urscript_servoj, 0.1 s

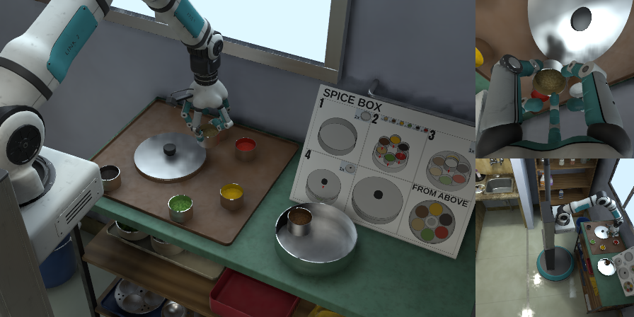R joints 7 55 87 0 38 -8, 650 -71 110, 1 0 -100, 100 2 1, 51, tips 0 -43 147, 29 -10 146, 16 22 108, -18 24 147, -26 -8 108. Torso joints 861. Base. Camera -487 -674 1101, 69 31 -65, 41 -91 0
servoj([0.1237, 0.9640, 1.5162, 0.0075, 0.6547, -0.1467])
rq_move(173)
set_thumb([0.000, -0.043, 0.147])
set_index([0.029, -0.010, 0.146])
set_middle([0.016, 0.022, 0.108])
set_ring([-0.018, 0.024, 0.147])
set_little([-0.026, -0.008, 0.108])
set_torso([0.861])
set_base([0.000, 0.000, 0.0000])

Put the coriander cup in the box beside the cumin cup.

servoj([0.1878, 0.9306, 1.5862, -0.0040, 0.6197, 0.0590])
rq_move(197)
set_thumb([0.000, -0.039, 0.146])
set_index([0.023, -0.007, 0.144])
set_ring([-0.011, 0.014, 0.143])
